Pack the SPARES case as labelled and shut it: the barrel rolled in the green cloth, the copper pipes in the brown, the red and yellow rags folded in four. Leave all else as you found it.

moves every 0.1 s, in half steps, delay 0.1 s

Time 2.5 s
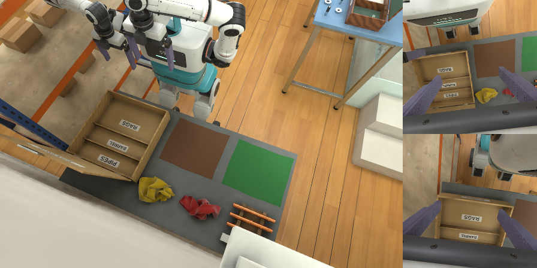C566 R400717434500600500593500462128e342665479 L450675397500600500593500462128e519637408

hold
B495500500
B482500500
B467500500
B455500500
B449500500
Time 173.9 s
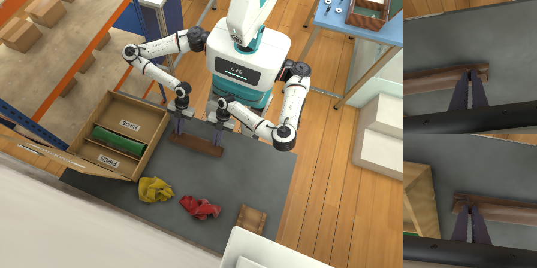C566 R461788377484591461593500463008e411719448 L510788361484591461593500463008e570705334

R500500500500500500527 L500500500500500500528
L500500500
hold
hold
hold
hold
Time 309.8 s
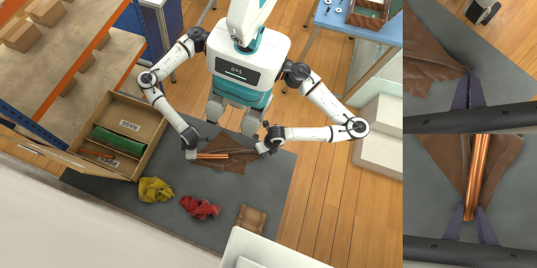C566 R481794346500600499501499400026e434715404 L570792346499600500592501539004e645718348

hold
hold
hold
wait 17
L506500501
L510500500
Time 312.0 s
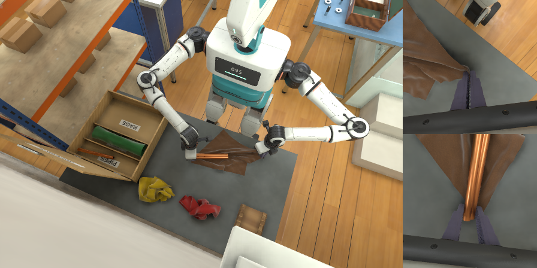C566 R480794346500600499501499400026e434715404 L570792346500600500592500539003e645718348

L512500499
L512502499
L511502502
L513500501
L513500501
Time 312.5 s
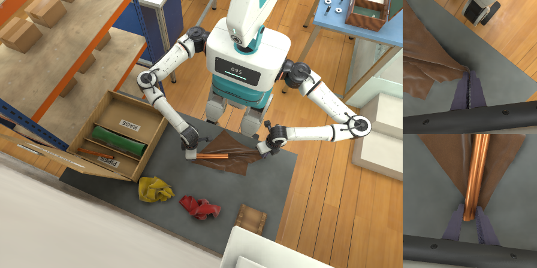C566 R481794346500600499501499400026e434715404 L572792346499600500592501539004e647717350

L513502501
L516502501
L516502501
L513500501
L513500501
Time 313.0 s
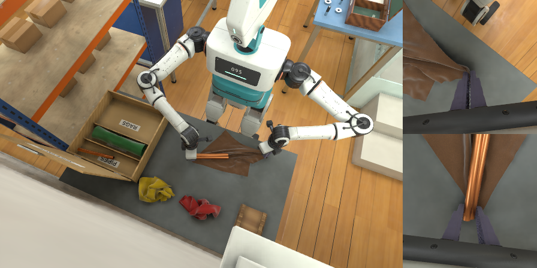C566 R481794346500600499501499400026e434715404 L574792346499600500592501539004e649717352

hold
hold
L506502501
hold
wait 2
L508502501
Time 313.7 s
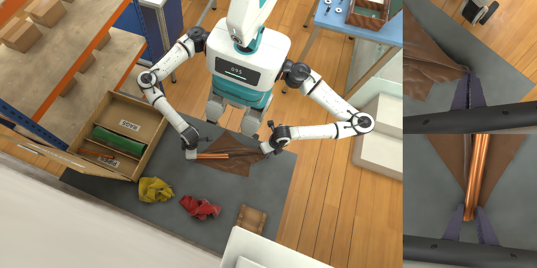C566 R481794346500600499501499400026e434715404 L575792346499600500592501539004e650716353

L513502501
L513502501
L513500501
L514500500
L516502501
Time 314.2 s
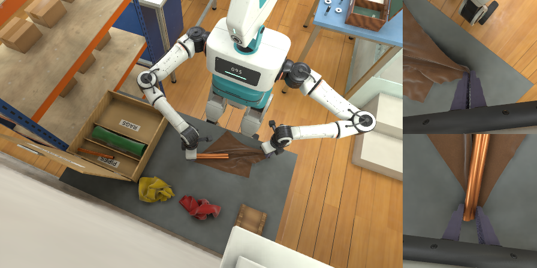C566 R481794346500600499501499400026e434715404 L577792346499600500592501539004e651716354

L514502502
L516502501
L516502501
L516502501
R490500500501500502500 L516502501
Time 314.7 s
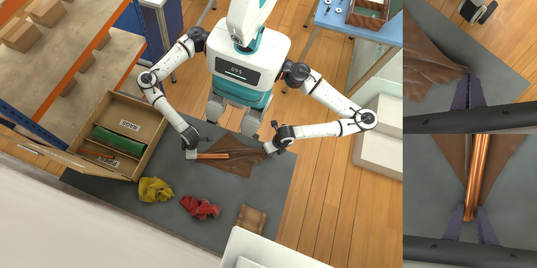C566 R481794346501600499501499400026e434715404 L579792346498600500592501539004e653715356

L516502501
hold
hold
L508500501
hold
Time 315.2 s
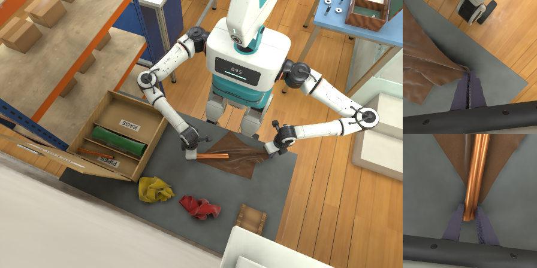C566 R481794346501600500501500400026e434715404 L580792346499600500592501539004e654715358

hold
hold
hold
R490502500
R486502500
R483502500
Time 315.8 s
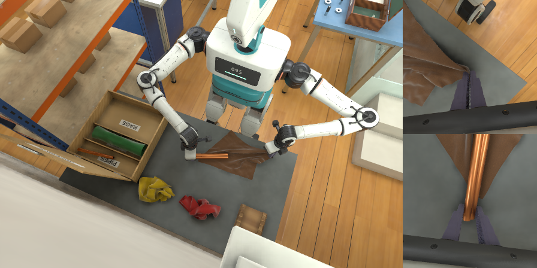C566 R480794346501600500501500400026e434715405 L581792346499600500592501539004e655715358

R484502499
R484502499
R486502500
R488502501
R490502500500500503500
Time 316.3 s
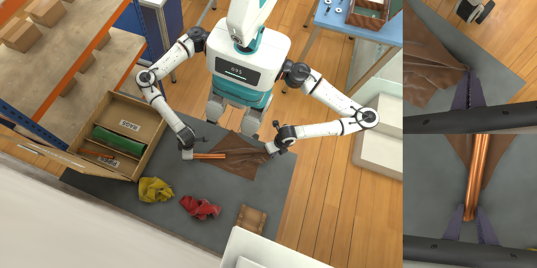C566 R476795346500600500501500400026e433715406 L581792347500600500592500539003e654715358

R490502500
R488502501
R488502501
R493502500
hold
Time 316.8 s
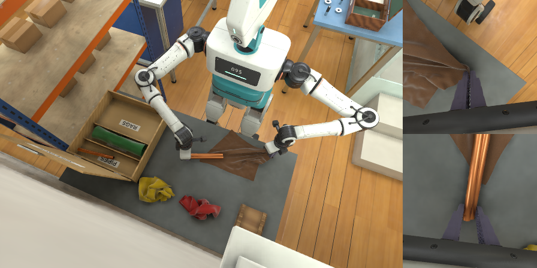C566 R474795346500600500501500400026e432714407 L581792347500600500592500539003e654715358

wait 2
R497502500
R494502499
R492502499
R490502500
R488502501
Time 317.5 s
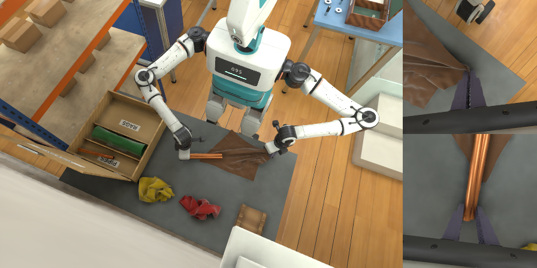C566 R473795346499600500501500400026e431714407 L581792347500600500592500539003e654715358

R488502501
R490502500
R490502500
R488502501
R487502499
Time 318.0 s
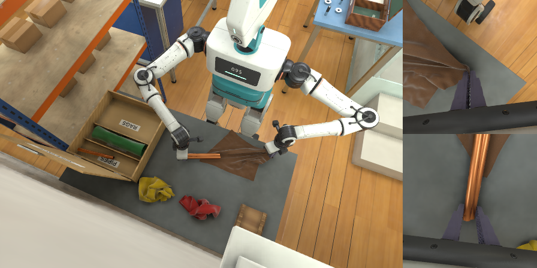C566 R470795346499600500501500400026e430714408 L581792347500600500592500539003e654715358

R490502500502500499500
R490502500
R492502499
R494502499
hold
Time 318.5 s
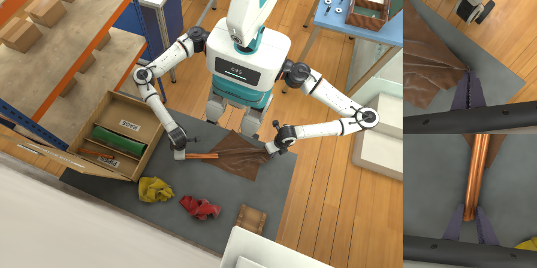C566 R468795346500600500501500400026e430714409 L581792347500600500592500539003e654715358

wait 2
R496502501
R493502500
R490502500
R490502500
R490502500
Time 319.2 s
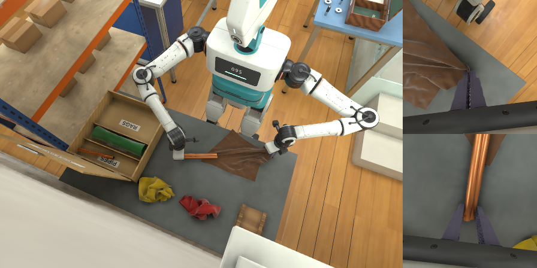C566 R466795346500600500501500400026e429714410 L581792347500600500592500539003e654715358

R487502499
R487502499
R490502500
R490504500
R490504500
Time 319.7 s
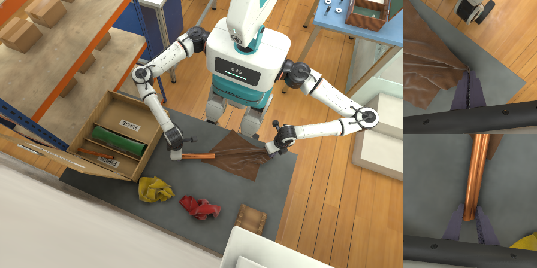C566 R463795346500600500501500400026e428714411 L581792347500600500592500539003e654715358

R490504500500502500500
R490504500
R491504501
hold
hold
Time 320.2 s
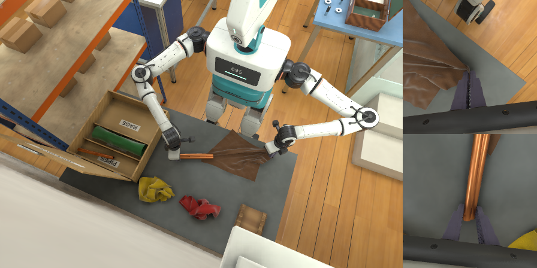C566 R461795346500600500500500400026e427714412 L581792347500600500592500539003e654715358

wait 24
R488504501
R478504501
R473502500
R473502500
R473502500
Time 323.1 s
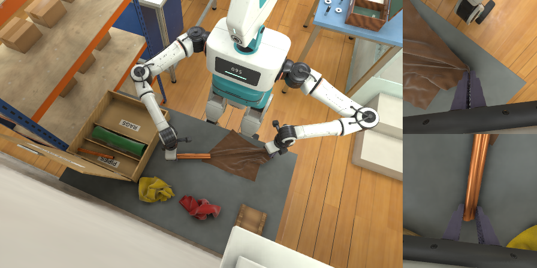C566 R457795346500600500500500400026e426714413 L581792347500600500592500539003e654715358

R473502500
R474502499
R476502500
R478502501500504500500
R481502501500508500500
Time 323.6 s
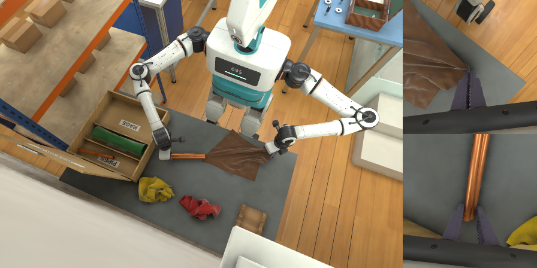C566 R450795346500600500500500400026e425714415 L581792347500600500592500539003e654715358

R484502502500512500500
R485502503500514500500
R484502502500512500500
R484502502500512500500
R484502502500514500500
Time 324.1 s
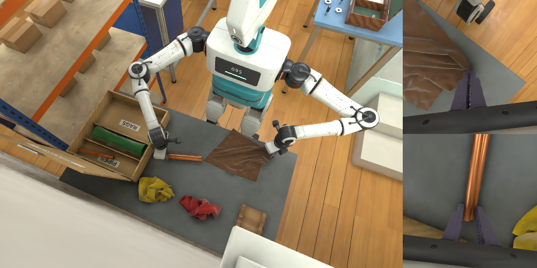C566 R446795347500600500489500401026e423714417 L581792347500600500592500539003e654715358

R484502502500512500510
R490502500500508500504
R497502500500502500512
hold
hold
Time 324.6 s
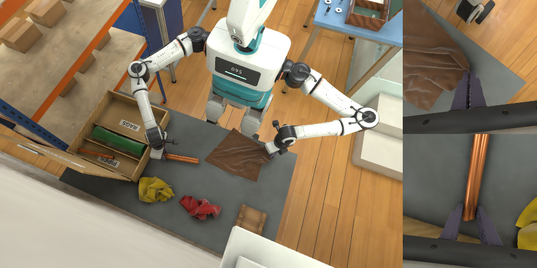C566 R443795347500600500483500402037e423714418 L581792347500600500592500539003e654715358

hold
hold
hold
R500500500500500500504
hold
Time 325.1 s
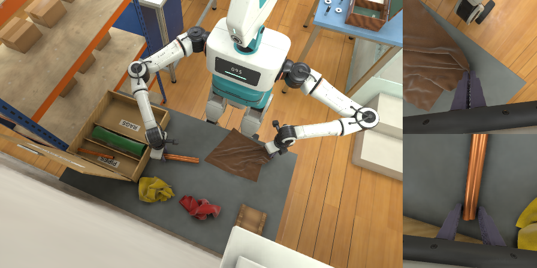C566 R443795347500600500483500402042e423715418 L581792346500600500592500539003e654715358

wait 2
R500498500
R500486500
R500472500
R500466500
R500466500
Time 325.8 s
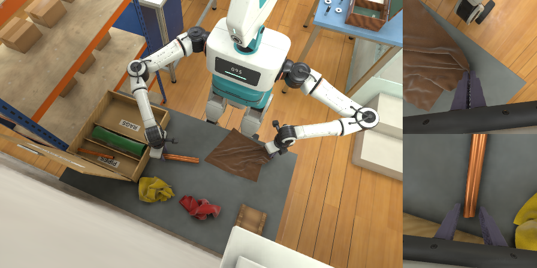C566 R443791347500600500483500402042e422713418 L581792347500600500592500539003e654715358

R500466500
R504466502500498500505
R520472508500486500500
R538478515501472502509
R546482516501466502500e502484499
